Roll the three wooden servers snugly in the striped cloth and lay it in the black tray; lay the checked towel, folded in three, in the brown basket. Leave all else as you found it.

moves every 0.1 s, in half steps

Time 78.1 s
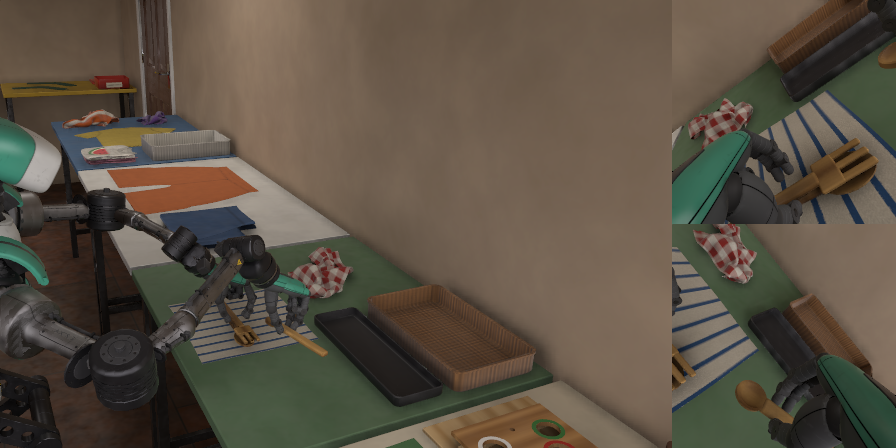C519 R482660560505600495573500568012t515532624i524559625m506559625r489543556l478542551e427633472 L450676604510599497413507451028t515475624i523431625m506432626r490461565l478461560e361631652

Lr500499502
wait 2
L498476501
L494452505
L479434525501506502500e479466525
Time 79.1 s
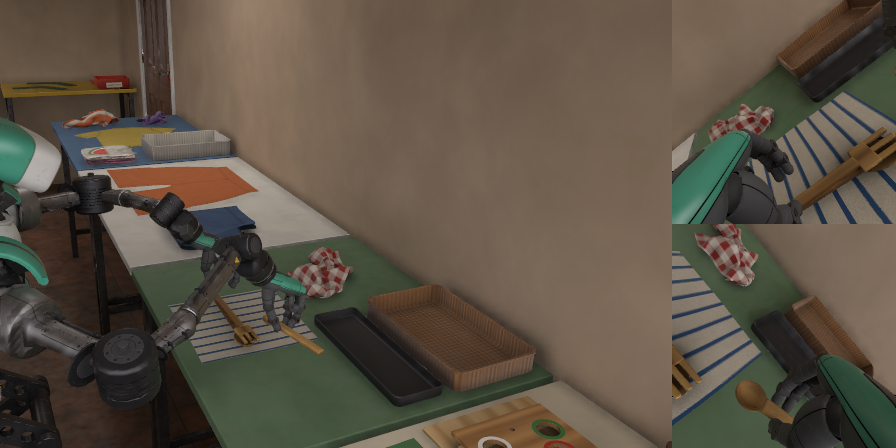C519 R481660562505600495574500567012t515532624i524559625m506559625r489543556l478542551e428634475 L441661614508600498409506458028t515475624i523431625m506432626r490460566l478461560e348624664

R443502578500510500500 L425494582502518506500e397498551
R438500585500510500500 L428498582502518506500e392496542
R438500585500510500500 L427500581502518506500
R438498585500510500500 L427500581501518504500
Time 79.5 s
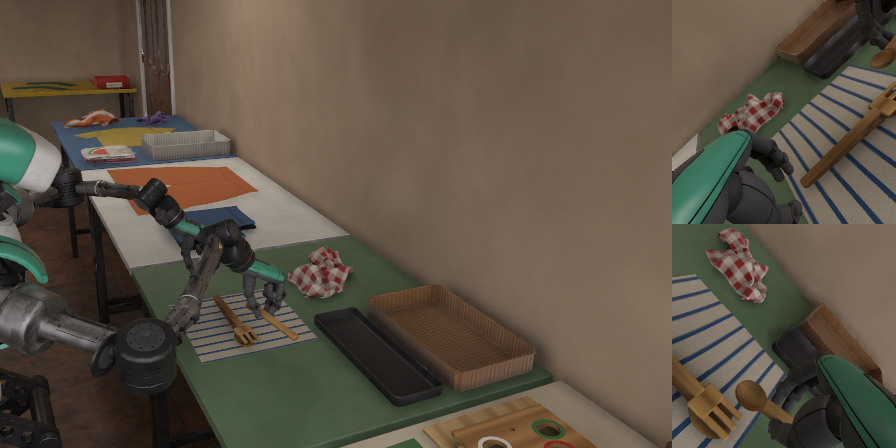C519 R468661581504600495579500561012t515532624i524559625m506559625r489543556l478542551e432635488 L423660634504600499404503472028t515475624i523431625m506432626r490460566l478461560e326624673

R436500583500510500500 L427502581501518504500
R438498585500510500500 L431504577501516504500
R438500585500508500500 L436508571501514504500
R439506584500508500500e498496589 L451510553501510504500
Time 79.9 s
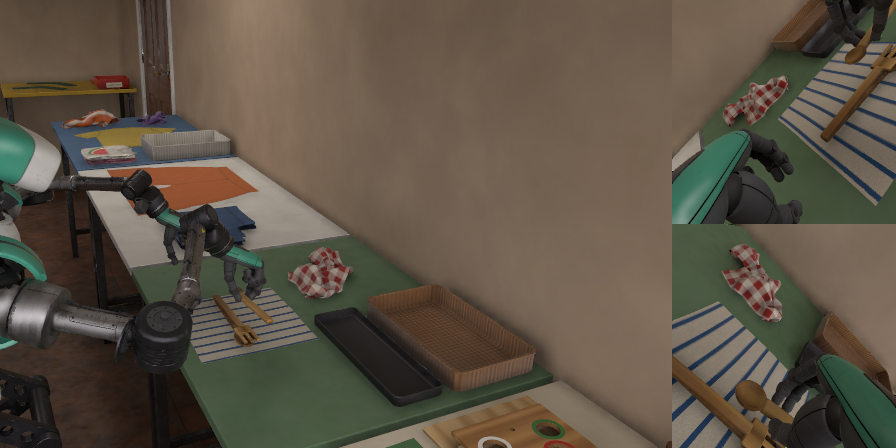C519 R455661599503600494583500556012t515532624i524559625m506559625r489543556l478542551e433637506 L409661650501600499401501483028t515475624i523431625m506432626r490460566l478461560e304623674

R441514580500510500500 L466510538500506503500
R446528573502508499500 L482506520501504502500
R454536564502506499500
R466538546
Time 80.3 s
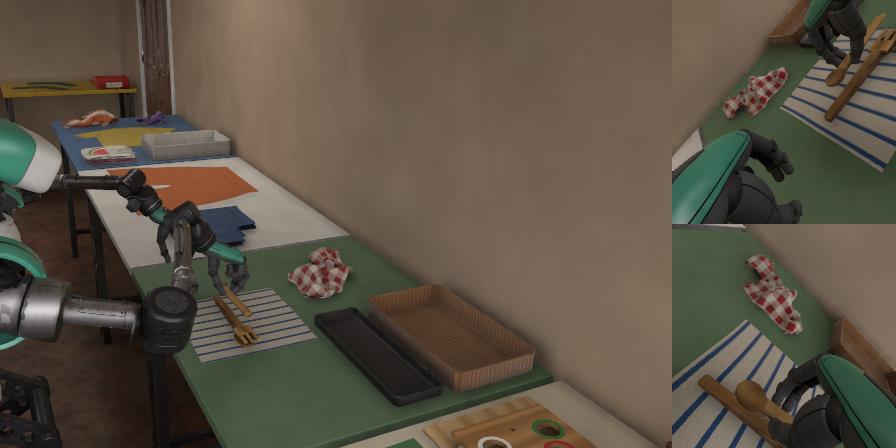C519 R444666615503600494586500551012t515532624i524559625m506559625r489543556l478542551e431638522 L404662655500600500401500487028t515475624i523431625m506432626r490460566l478461560e298623674

R479530531500502500500
R490516513
R495504504
hold
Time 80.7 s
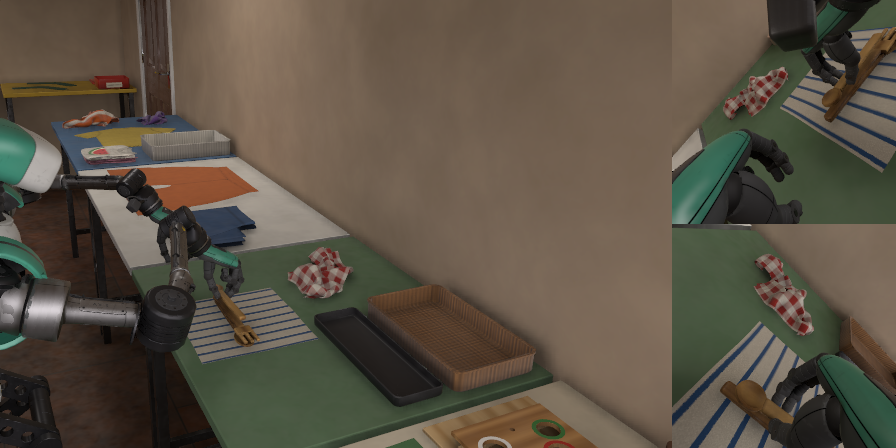C519 R441671619503600494587500550012t515532624i524559625m506559625r489543556l478542551e429640526 L404662655500600500401500486028t515475624i523431625m506432626r490460566l478461560e298623674

hold
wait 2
R502500499
hold
L502500499
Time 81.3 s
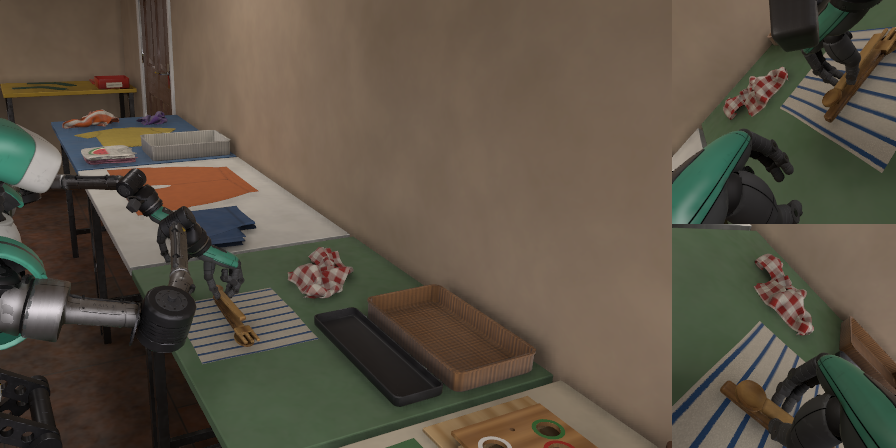C519 R441671619503600494587500550012t515532624i524559625m506559625r489543556l478542551e429640526 L404662655500600500401500486028t515475624i523431625m506432626r490460566l478461560e298623674

hold
hold
hold
R503508503500504500500
R502516506500508500500
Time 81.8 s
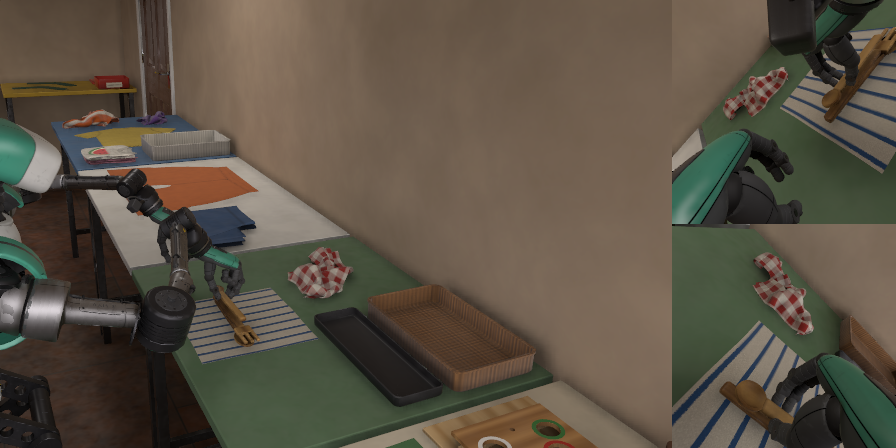C519 R441672619503600494587500548012t515532624i524559625m506559625r489543556l478542551e429640526 L404662655500600500401500486028t515475624i523431625m506432626r490460566l478461560e299623674

R501520507
R500516503
R500510500
hold
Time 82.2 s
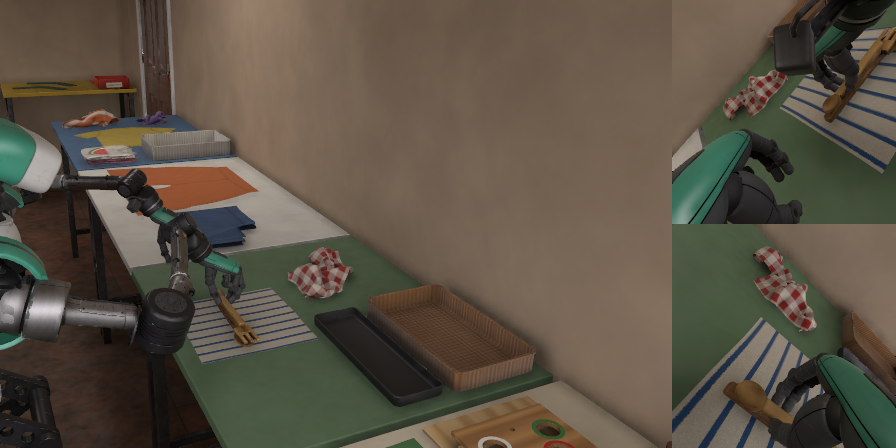C519 R441675620503600494588500547012t515532624i524559625m506559625r489543556l478542551e428641527 L404662655500600500401500486028t515475624i523431625m506432626r490460566l478461560e299623674

R500500500
hold
Rt501511498i499495499m500495498
Rt500504499i500498499m500498499
Rt500499500i500501500m500501500
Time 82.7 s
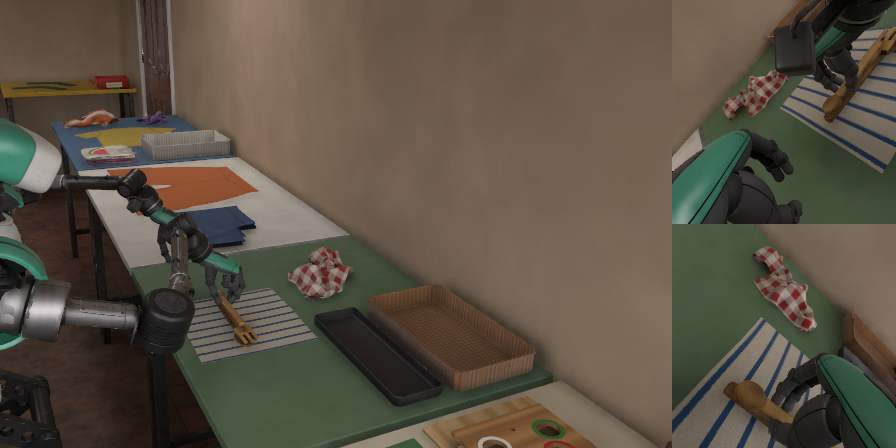C519 R442675620503600494588500547014t515531625i524559625m506560625r489543556l478542551e428641527 L404662655500600500401500486028t515475624i523431625m506432626r490460566l478461560e299623674

Ri500501500m500501500
Rt500498500i500502500m500502500
Rt500498500i500503500m500503500
Rt500495500i500506500m500507500r500499501l500499501
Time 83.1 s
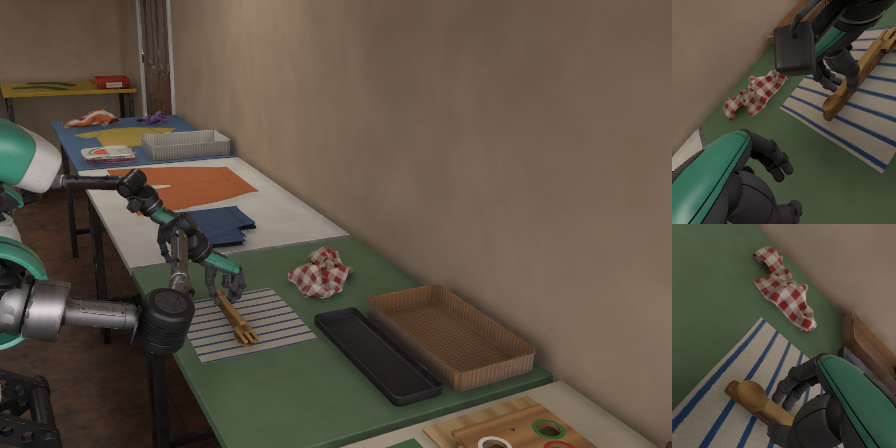C519 R442675620503600494588500547019t514528625i524562625m506563625r489543556l478542551e428641527 L404662655500600500401500486028t515475624i523431625m506432626r490460566l478461560e299623674

Ri500506500r500499502l501497503
Rt501498500i500505500r500498506l501497504
Rm500502500r500499504l501499505
Rr501497504l501500504
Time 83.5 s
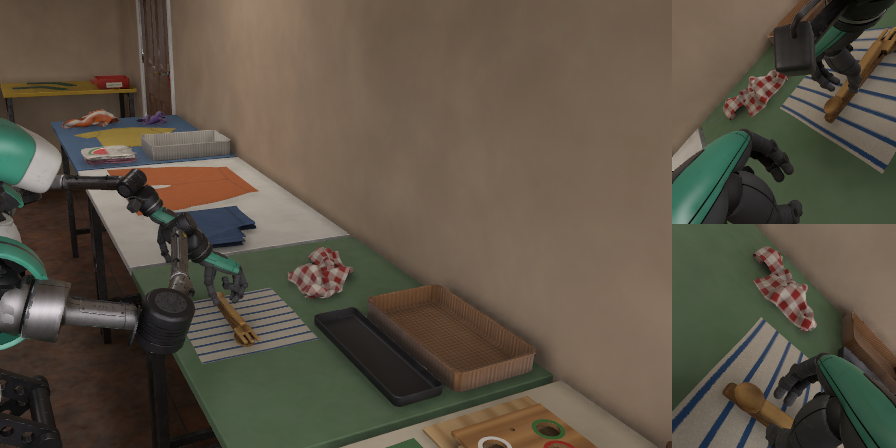C519 R442675620503600494588500547028t515525624i524568625m506568625r490541560l478539555e428641527 L404662655500600500401500486028t515475624i523431625m506432626r490460566l478461560e299623674

Rr500499505
Rl500500502
Rr500501503l500500502
hold
Rr500500501
hold
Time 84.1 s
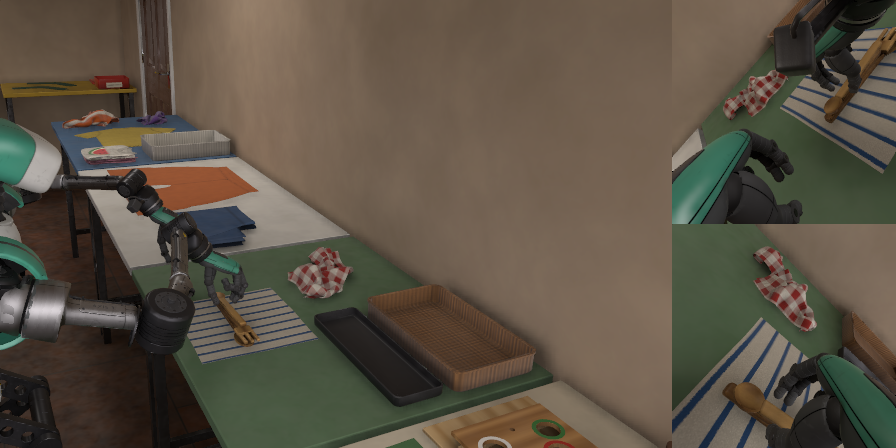C519 R442675620503600494588500547028t515526624i524568625m506568625r490540565l478539559e428641527 L404662655500600500401500486028t515475624i523431625m506432626r490460566l478461560e299623674

R500496500l500500501 L499500496
R500476497 L505502475500498500500
R498456488e508476494 L514504447498494501500e532498505
R497452458501494502500 L521508418500492503500
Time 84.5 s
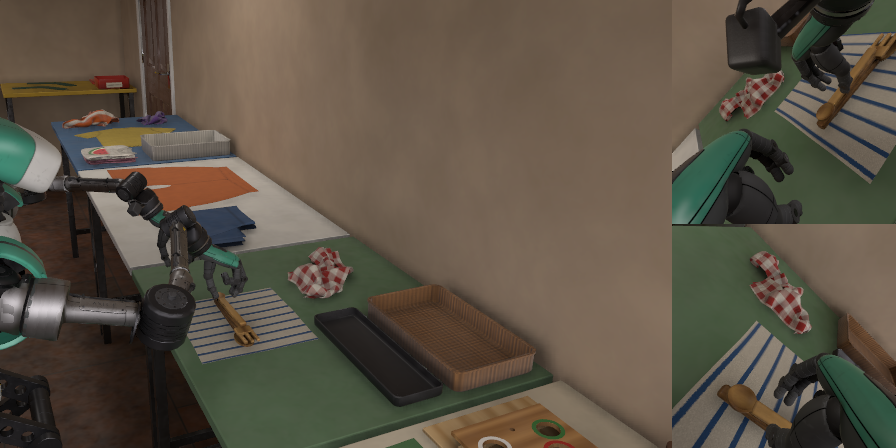C519 R441669618503600494588500547028t515526624i524568625m506568625r490540566l478539560e429639527 L406663648499600499401499484028t515475624i523431625m506432626r490460566l478461560e302623674

R496462423503488503500 L527510400501492502500
R494478399503486503500 L527512395501492502500
R494490391503486503500 L527508400500492500500
R492498390503484503500 L519506422500494500500e569502493
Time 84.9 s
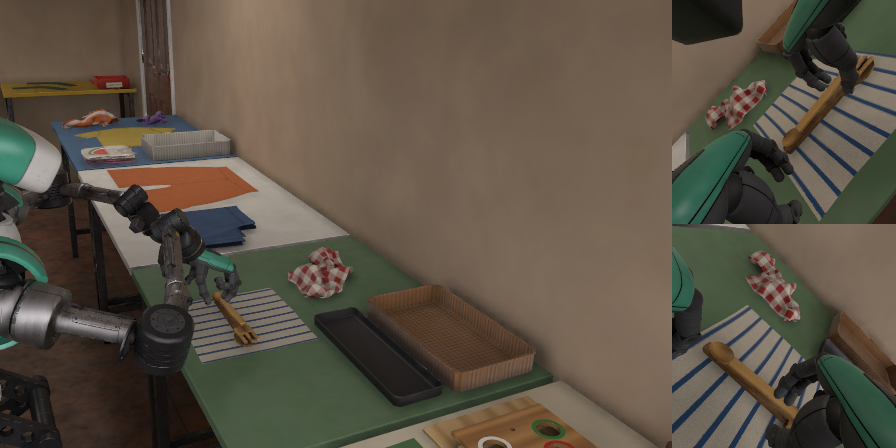C519 R440665598502600497583500556028t515526625i524568625m506568625r490540566l478539560e433640508 L412666627499600500402499478028t515475624i523431625m506432626r490460566l478461560e318625674

R492500390502484506500 L512502446500496500500
R492502393501486504500e484494373 L506498472
R491506401501486504500e477488381
R493510423501490504500 L500500500
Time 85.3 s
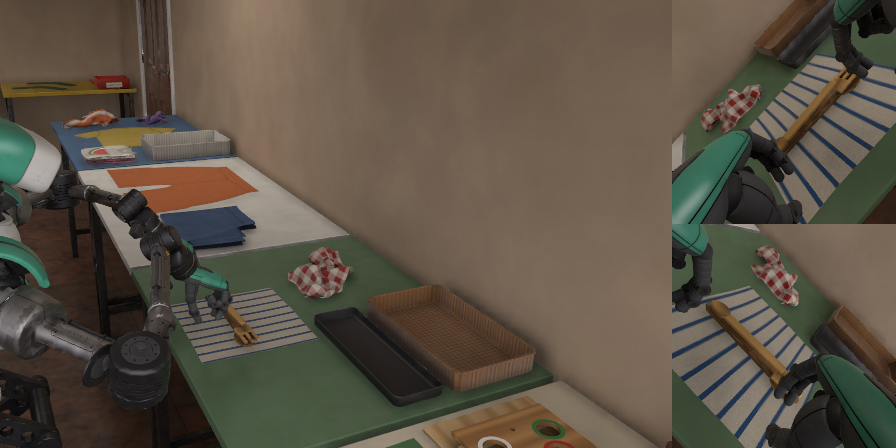C519 R438666577500600499577501564028t515526625i524568625m506568625r490540566l478539560e430639482 L413666622498600500403499477028t515475624i523431625m506432626r490460566l478461560e325625673

R495510447500494503500
R498506473
hold
hold
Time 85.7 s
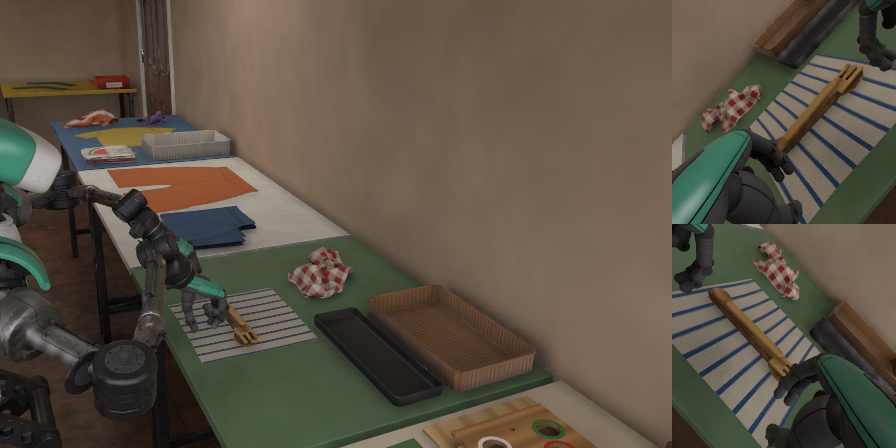C519 R438667572499600499576501565028t515526625i524568625m506568625r490540566l478539560e426638473 L413666622499600500403499477028t515475624i523431625m506432626r490460566l478461560e325625673

hold
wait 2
Lt500504501i501495502m500498500r500500501
Lt500515502i500483503m500488502r500502512l501502505
Lt500527501i499471501m499481503r498488541l501500525
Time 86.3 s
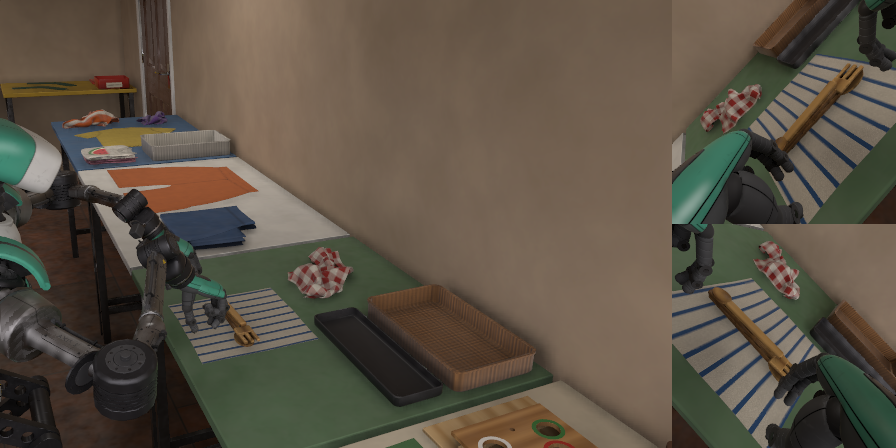C519 R438667572499600499576502565028t515526625i524568625m506568625r490540566l478539560e427638474 L413666622499600500403499477038t515479626i524425627m506428626r490461569l479461561e325625673

Lt500529499i497471498m498468500r497454554l497476545
Lt500524496i498481496m498475498r496436541l492441539
Lt500513497i499491497m498482497r499446515l492438517
Lr501476500l496462498
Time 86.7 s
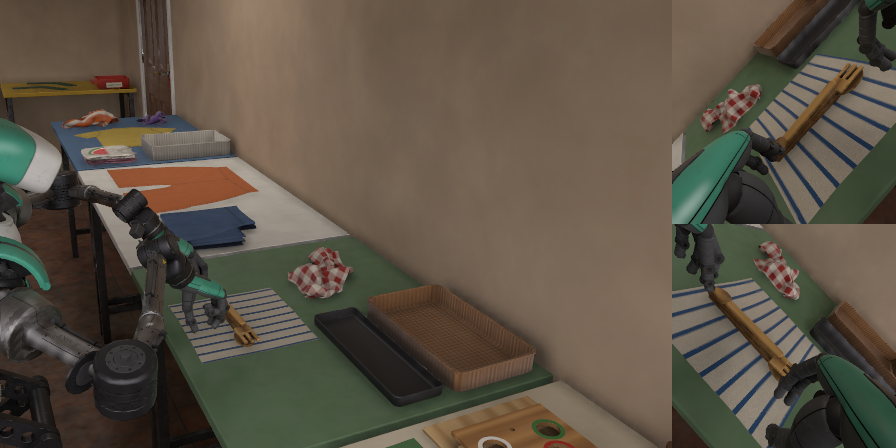C519 R438667572499600499576502565028t515526625i524568625m506568625r490540566l478539560e427638474 L413666622499600500403499477096t515510624i521398625m504397626r487403624l472412609e325625673

Lm500497499r501490498l500485494
Li500496499l500493497
Rt500496501i500506502m500502501r500500501 Ll500496498
Rt499485502i499517503m500512502r500499514l501498505
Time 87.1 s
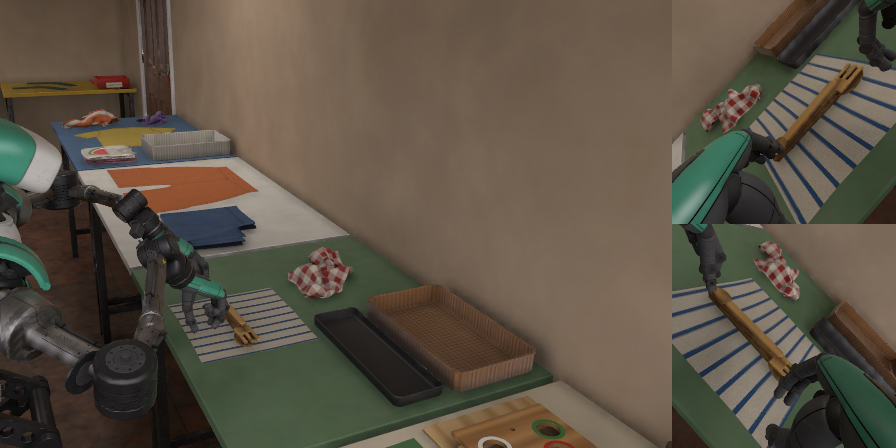C519 R438667572499600499576502565029t515525625i524569626m506569626r490540566l478539560e427638474 L413666622499600500403499477096t515512623i521395625m504394625r488394622l472397603e325625673

Rt500473501i498529501m499523502r498511539l501500525 Ll500499499
Rt500469498i497529497m498528500r497546553l497524545
Rt501476496i498519496m498526498r497563540l492559539
Rt500487497i499509497r499554516l492562517
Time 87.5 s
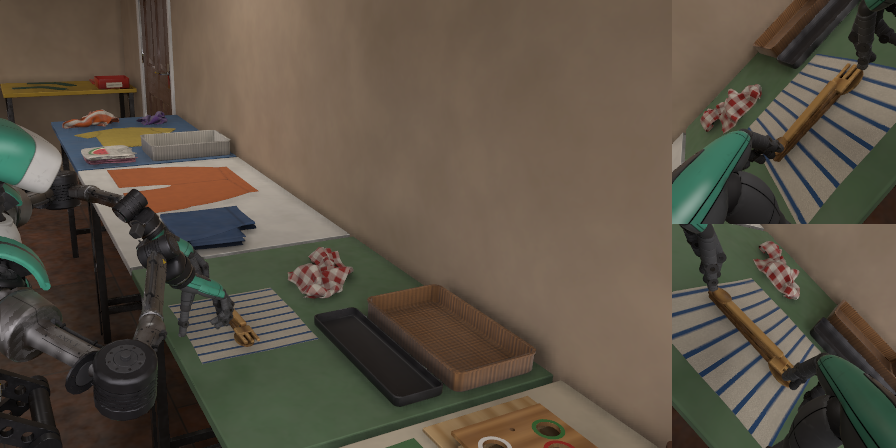C519 R438667572499600499576502565091t515493624i521600626m505598627r487578622l476562607e427638474 L413666622499600500403499477096t515512623i521394624m504394625r488393622l472399604e325625673

Rr501524500l496538498
Rr501510498l500515493
Rr500505499l500507496
Rt500507501i500499500m500498500r500498500l500496502 Lt500498501i500506501m500503500r500502500l500504502
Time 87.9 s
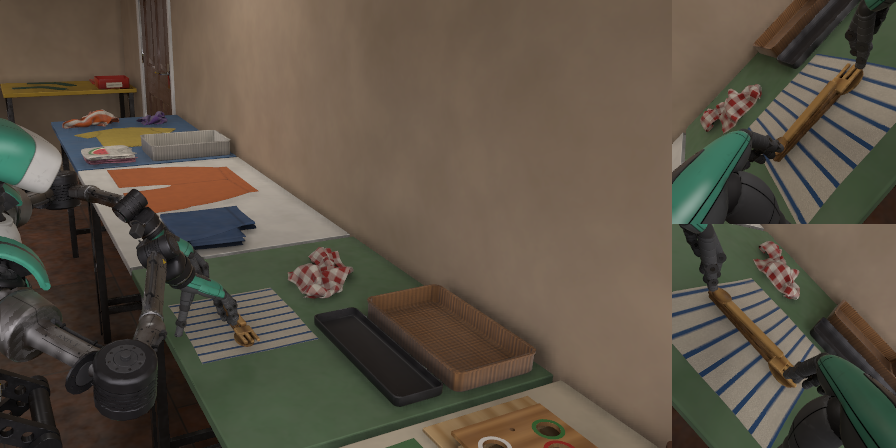C519 R438667572499600499576502565096t515488623i521602625m504606626r488605622l472600604e427638474 L413666622499600500403499477096t515512623i521394624m504394625r488393622l472399604e325625673

R500502500t500511501i500494500m500492500r500490500l500490504 L500502500t500492501i500512501m500509500r500508500l500508504
R500504500t500514501i500491500m500489500r500489500l500489504 L500504500t500488501i500515501m500513500r500511500l500512505
R500508500t500513500i500493499m500489500r500489500l500490502 L500508500t500487501i500512500m500513500r500511500l500511503
R500510500t500512500i500492499m500489500r500489500l500490501 L500508500i500512500m500512500r500511500l500511501
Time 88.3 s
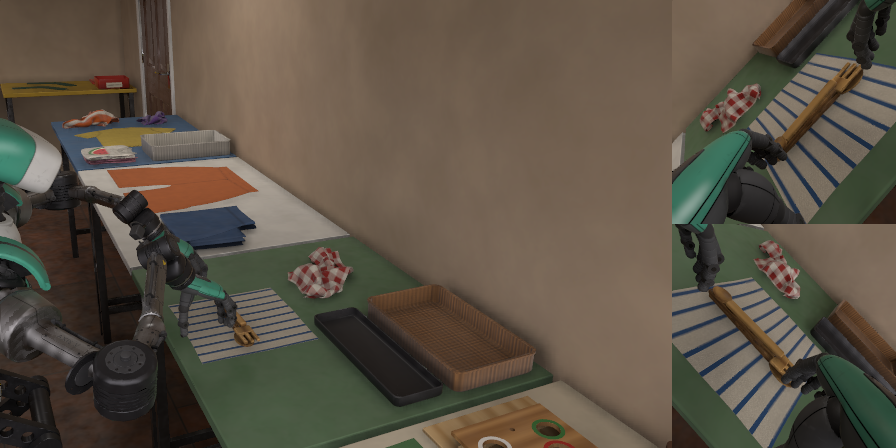C519 R438668572499600499576502565077t515503624i521593626m504595626r488594622l472588609e426639474 L413667622499600500403499477078t515501625i521410626m504406625r488404622l473412609e325626673

R500512500t500513500i500490500m500488500r500489500l500487500 L499512498i500511500m500512500r500511500l500511500
R500512500t500513500i500488500m500488500r500489500l500494500 L499514498t500497498i500512500m500512500r500511500l500510499
R500514500t500511500i500488500m500488500r500488500l500495500 L500516500t500492499i500511500m500512500r500511500l500504500
R499516498t500503500i500489500m500488500r500490500l500497500 L498516501t500490500i500505500m500510500r500512500l500503500
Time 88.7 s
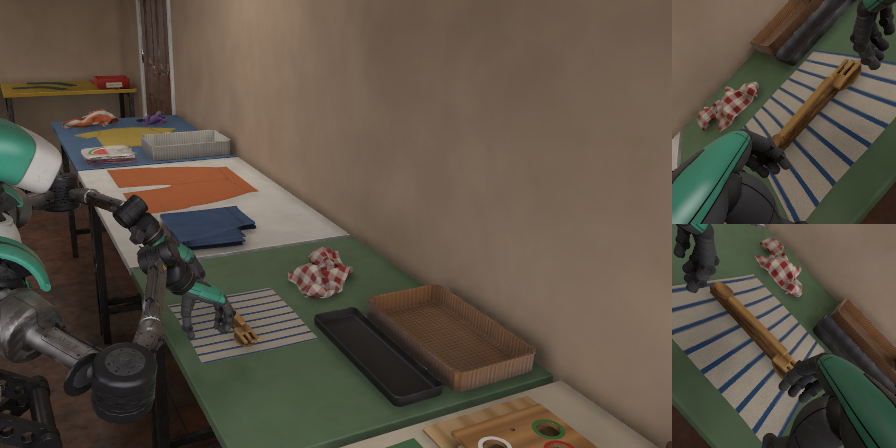C519 R438671572499600499576502565048t515518624i521580626m504581626r488580622l472578609e426640473 L413670622499600500403499477056t515494624i521424626m504421625r488418622l473424609e325627673

R500518500t500502500i500495500m500494500r500495500 L498518501t500488500i500503500m500505500r500505500
R500518500t500502500i500496500m500496500r500497500 L499518498t500493500m499500500r500505500
R500518500t500504499m500499499 L500516500t500497500i500504500m500501500
R500516500t500501500m500498500 L500516500t500499500i500501500
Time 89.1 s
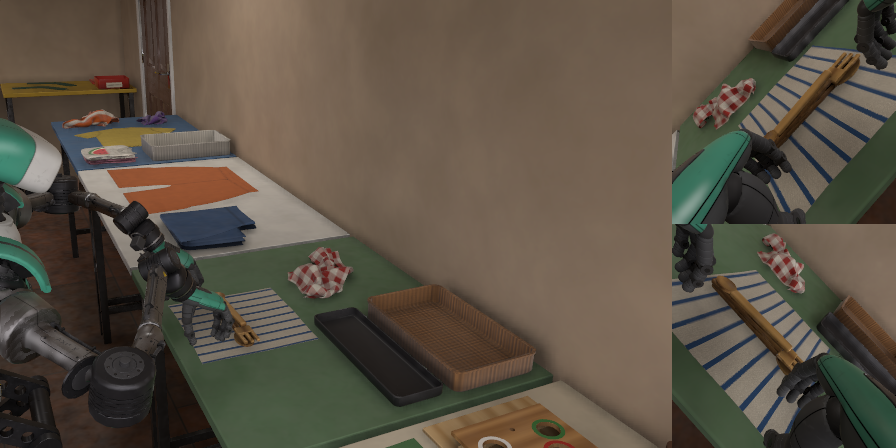C519 R438675572499600499576502565038t515521624i521573626m504573625r488573622l472575609e425641473 L413673622498600500403498477041t515483624i521428626m504426625r488426622l473425609e325629673

R500514500t500502500i500498500 L500514500t500499500m501500500
R498514501t500500501i500500499 L500514500t500493499i500502499m500501500
R500512500i500501500 L500512500t500497500i500499500
R500512500i500501500 L499512498t500497500i500501500
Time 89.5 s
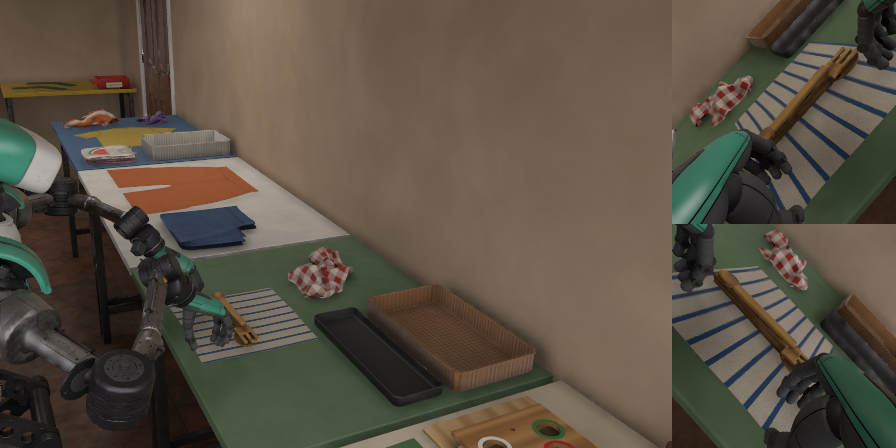C519 R438678572499600499576502565036t515521625i521572625m504572626r488573622l472575609e425642472 L413676622498600500403498477036t515479624i521430625m504427625r488427622l473425609e325630673

R499512498 L499512498t500494499i500502500m500502500
R499510498 L499510498t500499500i500499500m500500501
R500508500 L500508500m500499500
R500506500 L500506500m500499500
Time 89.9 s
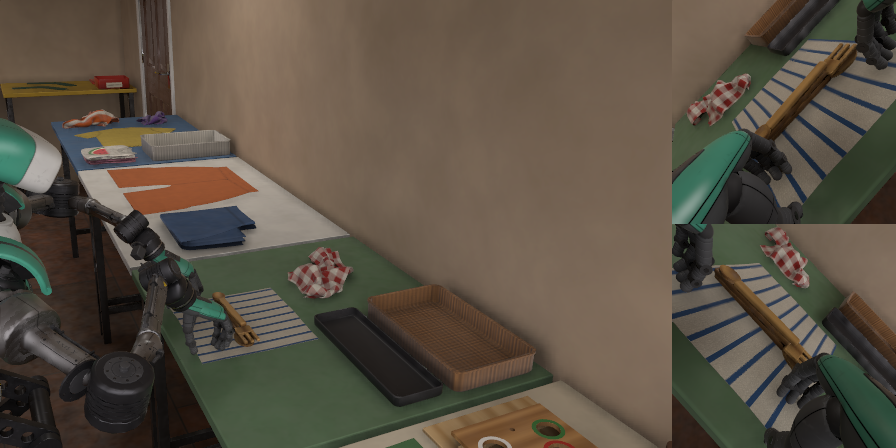C519 R438680572499600499576502565036t515521625i521573625m504572626r488573622l472575609e424643472 L413679622498600500403499477034t515477624i521429625m504428626r488427622l473425609e325631672

R498506501 L500506500
R500504500 L500504500
R500502500
hold
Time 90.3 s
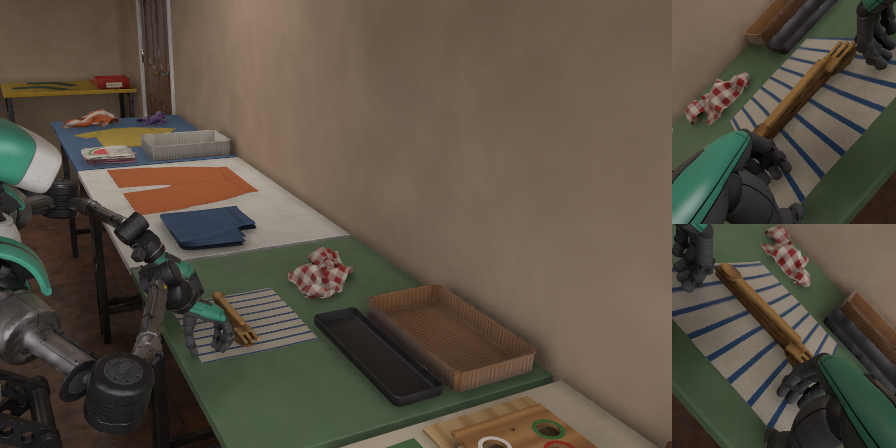C519 R438681572499600499576502565036t515521625i521573625m504572626r488573622l472575609e424643472 L413680622498600500403498477035t515478624i521428625m504427625r488427622l473425609e325631672

hold
R500500500 L500502500
R500504500 L500506500
R499508498 L500508500
R499510498 L498508501
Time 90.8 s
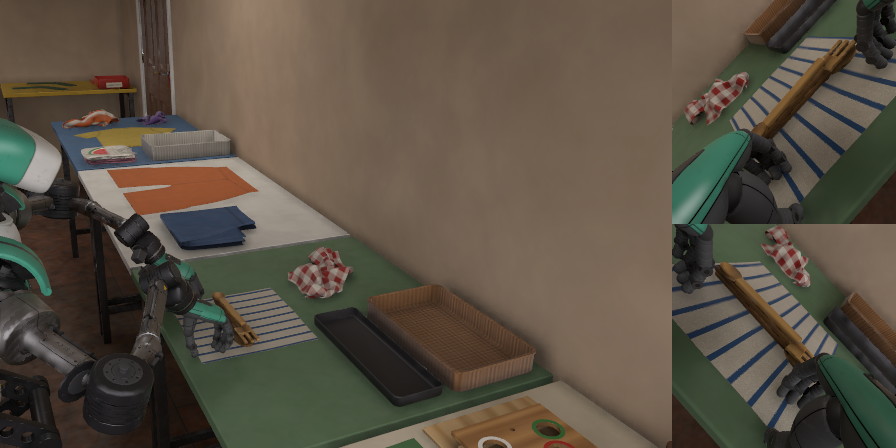C519 R438681572500600499576501565036t515522625i521572625m504572625r488573622l472575609e424643472 L413681622499600500403499477035t515478624i521428625m504428625r488427622l473425609e325632672

R499512498m499501500 L497512500498500501500
Rt500500499
R499510498
R500510500 L500512500
hold
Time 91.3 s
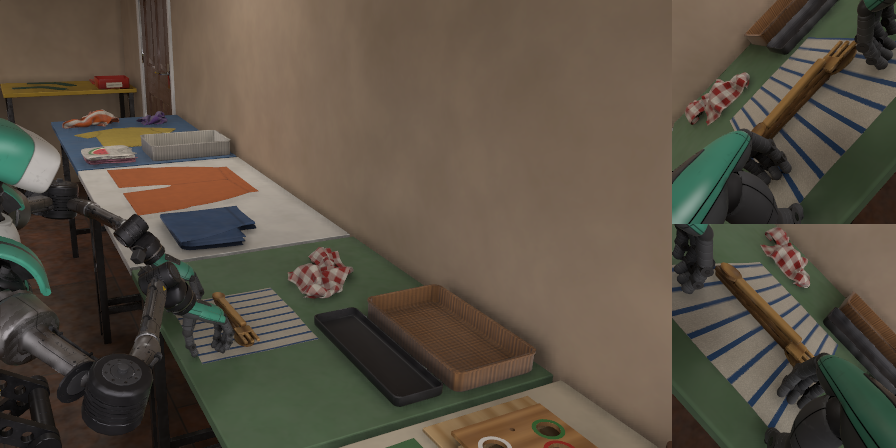C519 R438681572500600499576500565036t515522624i521572625m504572625r488573622l472575609e424644472 L413681622500600500403500477035t515478624i521428625m504428625r488427622l473425609e324632672

R499510498500500503500m500501501
Li499499501
Ri501500501
R500510500498500501500 L497512500500500503500
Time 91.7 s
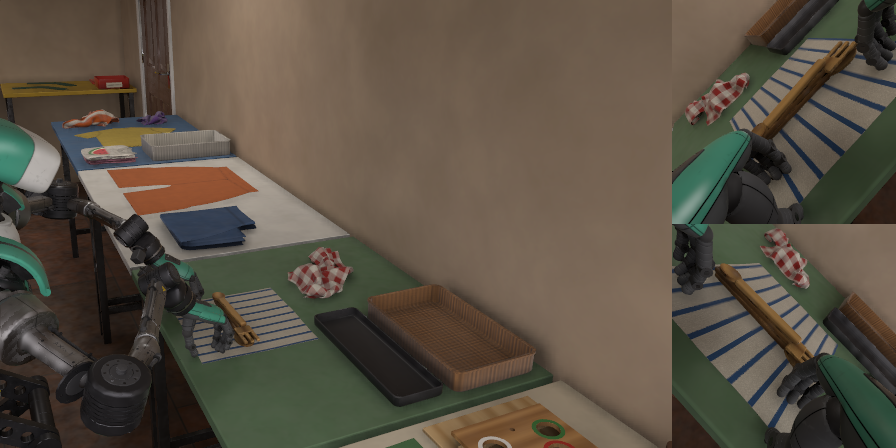C519 R438681572500600500576500565036t515522624i521572625m504572625r488573622l472575609e424644471 L413681622500600500403500477035t515478624i520429625m504428625r488427622l473425609e324632672

hold
R499510498500500500500i501500500 L498510501501500502500m499499501
Rm500502501 L498510501i500498501
hold
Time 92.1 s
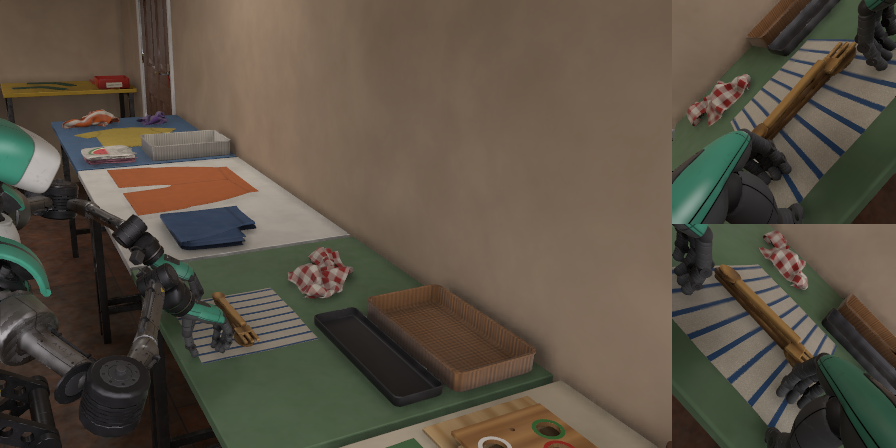C519 R438681572501600501576499565035t515522624i522572626m504572625r488573622l472575609e423644471 L413681622501600500403501477035t515478624i520428626m503428626r488427622l473425609e324632672

R500510500t500499501 Li501498500
Li501498500m500499500
Rt500498501
hold
Ri499500500 Li500498500
L498512501498500501500t500501500m501499500
Rt500497501
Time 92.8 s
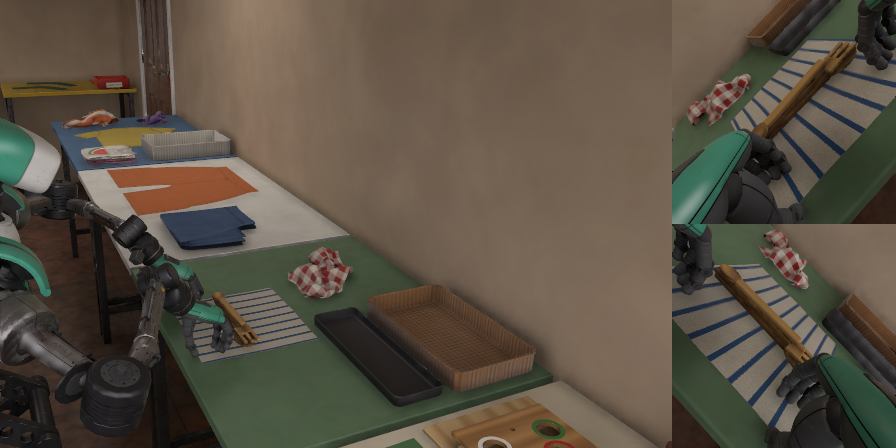C519 R438681572501600501576499565035t515523624i521572626m504572625r488573622l472575609e424644471 L413681622501600500403501477036t515478624i521428625m504427625r488427622l473425609e324632672

L498510501m501499501
R500510500
Rt501496500 Li500498501m500500501
hold
Lt499501501
hold
Rt501496501 L499510498501500502500m499499501
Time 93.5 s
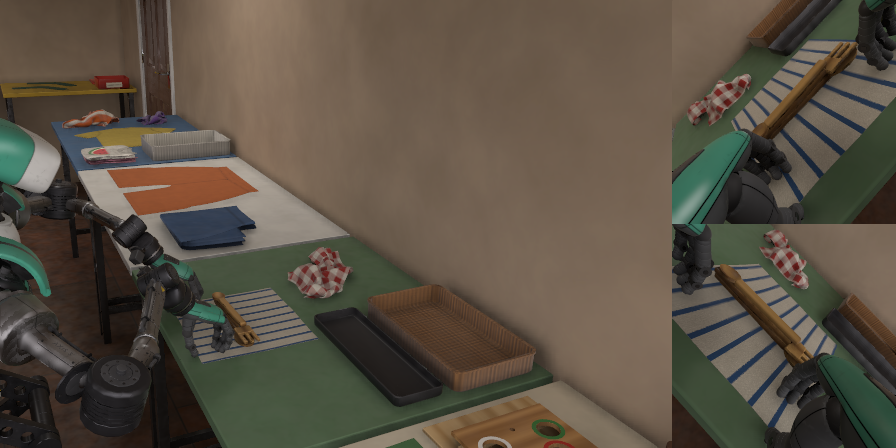C519 R438681572501600501576499565036t515522624i521572626m504572625r488573622l472575609e424644471 L413681622501600500403501477036t515478625i521427626m504428626r488427622l473425609e323632673

L499512498500500500500
L497512500500500500500t499502500i500499500
R500512500 L498510501m500499500
Li500501500
Rt500495501
Rm499502500 Li500502499
hold
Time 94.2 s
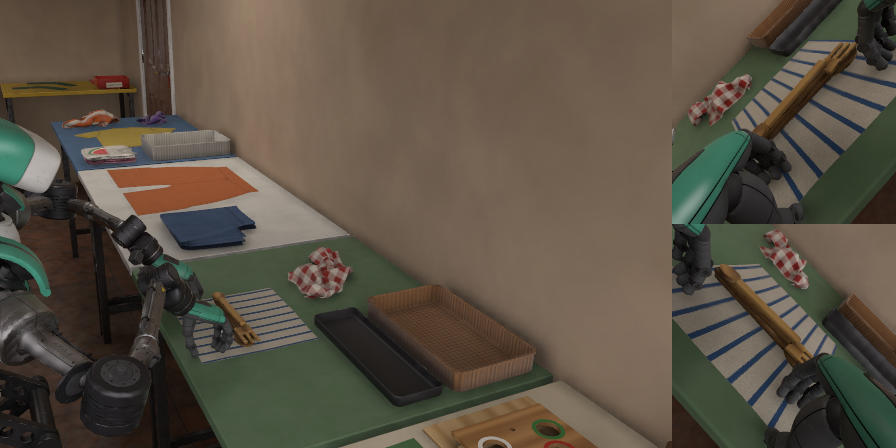C519 R438681572500600501576499565036t515522625i521572626m504573625r488573622l472575609e424644471 L413681622502600500403502477035t515478624i521428625m504427626r488427622l473425609e323632672

Lt499503500
Rm500501500
R501512502498500501500t500504500i500494500m501495500r500494500l500495500 L501510502t500496500i500504500m500505500r500506500l500505500
R504510505497500503500t500505500 L507510502498500504500t500496500
R506510508495500504500i500494500r500494500l500495500 L510510502499500506500m500505500r500506500l500505500
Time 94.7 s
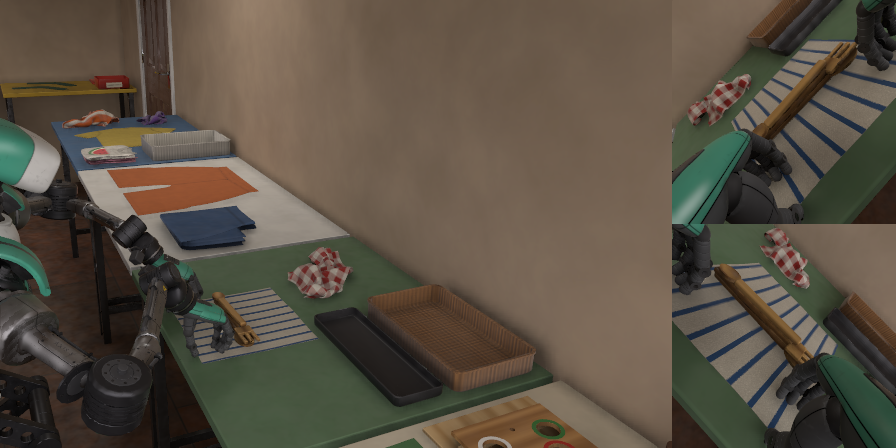C519 R438681572499600500576501565032t515523625i521569626m504570625r488569622l472571609e424644472 L413681622501600500403501477032t515478624i521431625m504430625r488431622l472429609e324632672

R507510505t500506500i500494500m500495500r500494500l500495500 L510510502t500495500i500504500m500505500r500506500l500505500
R505512503498500501500t500505500i501495500m500495500r500494500l500495500 L507510502t500495500m500504501r500506500l500505500
R503512503t500505500i500495500m500496500r500494500l500495500 L507510502500500500500i500502501m500504501r500506500l500505500
R503510503500500500500t500506500i500495500m500495500r500494500l501495500 L507510502t500493499i500503500m500505500r500506500l500505500
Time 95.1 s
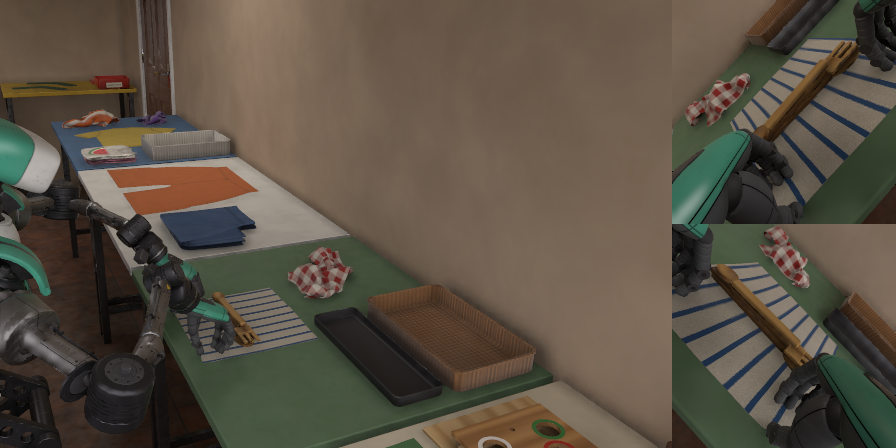C519 R439681573499600499576501565022t515528625i521563626m504565625r488562622l472566609e425644473 L415681622500600500403500477026t515476625i521435625m504436625r488437622l472434609e326632672

R504512505t500507499i500494500m500495500r500494500l501495500 L507510502499500498500t500493499i500504500m500505500r500506500l500505500
R507512505t501509499i500494500r500494500l500495500 L507510502t500493500i500504500m500505500r500506499l500505500
R508512504t501510499i500494500m500495500r500494500l500495500 L507510502500500497500m500505500r500506499l500505500
R508510504502500499500i500494500m500495500r500494499l500495500 L507512502t501493500i500504500m500505500r500506500l500505500
